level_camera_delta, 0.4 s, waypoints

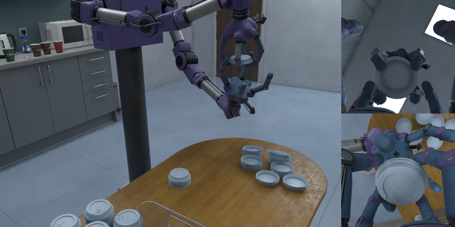R 273 246 1204, 9 97 21, -33 23 -92, 75, tips 0 -47 179, 47 0 179, 0 47 179, -48 0 179. L 293 272 1173, 11 -82 -57, 94 27 -21, 160, tips 0 90 179, 90 0 179, 0 -90 179, -90 0 179. Camera 734, -2 35 94, 100 5 0

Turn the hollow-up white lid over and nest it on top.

R500501499500500500501i500500499m500500501r500500499 L504542535500500501500t500500500i500500500m501499500r499500500
